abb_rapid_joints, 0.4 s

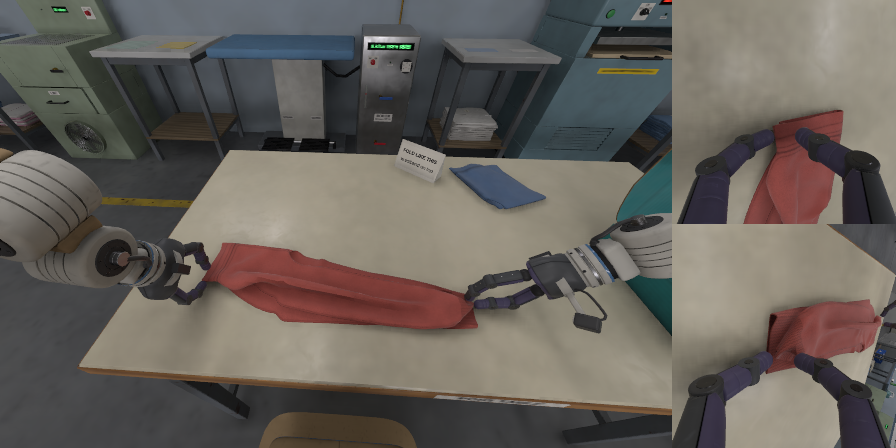R joints 106 69 -116 112 -41 30 51, 354 -241 29, 0 71 -71, 0 71 71, 20, tips 0 -19 146, 0 17 147. L joints 123 43 -126 143 -66 -26 4, 374 282 30, 46 0 -89, 89 0 46, 20, tips 0 19 146, 0 -17 146. Torso joints 382. Base. Camera 115 4 453, 70 4 -71, 6 -100 0
T_ROB_R: MoveAbsJ [105.5,68.7,-116.2,112.1,-40.9,30.0,51.0], vmax, fine, tool0;
T_ROB_R: g_MoveTo 20.0;
T_ROB_R: Set_thumb [0.0,-19.1,146.0];
T_ROB_R: Set_index [0.0,17.5,146.5];
T_ROB_L: MoveAbsJ [123.4,42.6,-125.6,143.0,-66.5,-25.6,4.3], vmax, fine, tool0;
T_ROB_L: g_MoveTo 19.8;
T_ROB_L: Set_thumb [0.0,19.0,145.7];
T_ROB_L: Set_index [0.0,-17.4,146.2];
Set_torso [382.4];
Set_base [0.0,0.0,0.0];

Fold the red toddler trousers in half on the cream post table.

T_ROB_R: MoveAbsJ [108.6,70.0,-115.1,111.4,-44.6,33.0,50.7], vmax, fine, tool0;
T_ROB_R: g_MoveTo 20.2;
T_ROB_R: Set_thumb [0.0,-18.6,146.0];
T_ROB_R: Set_index [0.0,18.6,146.3];
T_ROB_L: MoveAbsJ [129.7,49.0,-121.7,139.0,-65.5,-7.8,-3.5], vmax, fine, tool0;
T_ROB_L: g_MoveTo 20.9;
T_ROB_L: Set_thumb [0.0,18.7,146.2];
T_ROB_L: Set_index [0.0,-18.5,147.1];
Set_base [0.2,0.0,0.0];
